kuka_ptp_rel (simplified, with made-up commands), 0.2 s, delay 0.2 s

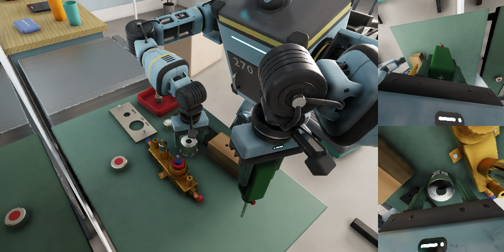R joints 111 12 -101 105 -96 81 23, 403 6 876, 0 -1 -100, 94 -34 1, 72. L joints 143 53 -100 93 109 -103 109, 499 327 1137, -1 0 -100, 93 -37 -1, 42. Torso joints 431. Base. Camera 767 456 1517, -45 -56 -69, -79 61 2

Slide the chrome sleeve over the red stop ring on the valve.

R: PTP_REL {A1 -0.03, A2 -0.05, A3 -0.01, A4 0.01, A5 0.00, A6 0.01, A7 0.07}
R: GRIP(51.2)
L: GRIP(29.8)
